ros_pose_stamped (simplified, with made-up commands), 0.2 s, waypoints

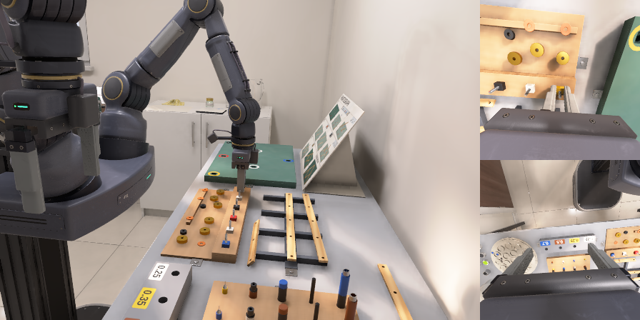R 268 -421 255, 0 0 -100, 0 100 0, 110. L 429 138 37, 0 0 -100, -2 100 0, 15. Base. Camera 538 -801 430, -12 94 -31, 99 13 4
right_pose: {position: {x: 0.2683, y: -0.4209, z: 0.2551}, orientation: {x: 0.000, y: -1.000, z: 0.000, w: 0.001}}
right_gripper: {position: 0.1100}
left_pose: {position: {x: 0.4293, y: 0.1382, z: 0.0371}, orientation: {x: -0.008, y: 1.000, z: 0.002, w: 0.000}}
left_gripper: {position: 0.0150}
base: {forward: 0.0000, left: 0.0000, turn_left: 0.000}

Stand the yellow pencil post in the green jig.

right_pose: {position: {x: 0.2684, y: -0.4212, z: 0.2548}, orientation: {x: 0.000, y: -1.000, z: 0.000, w: 0.001}}
left_pose: {position: {x: 0.4194, y: 0.1493, z: 0.0864}, orientation: {x: 0.000, y: 1.000, z: 0.000, w: -0.001}}
left_gripper: {position: 0.0000}
base: {forward: 0.0002, left: -0.0004, turn_left: 0.001}
